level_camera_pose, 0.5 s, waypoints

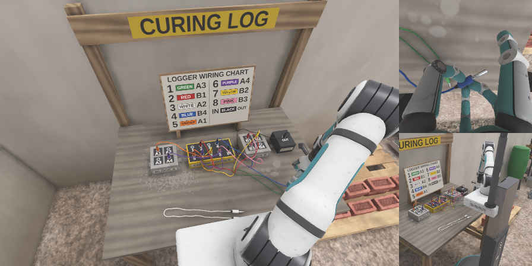R 516 857 450, 6 100 1, 74 -4 -68, 12, tips 0 -14 131, 91 -29 145, 8 11 132, -8 11 132, -91 -30 144. Base. Camera 976, 0 76 65, 100 0 0
R629714363506600501574496432012t500500500i500500500m500500500r500500500l500500500 B500500500

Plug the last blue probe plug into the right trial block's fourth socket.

R626713373517598504598483496000t500505496i499500500m498497497r502495497l502501501
